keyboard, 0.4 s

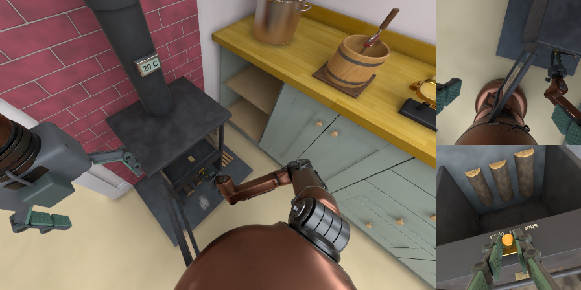R -85 982 372, -47 73 49, -73 0 -69, 22. L -231 344 83, 0 100 0, 73 0 69, 138. Camera 1380, 0 86 51, 100 0 0

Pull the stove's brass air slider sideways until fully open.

R> d14 w13 x21
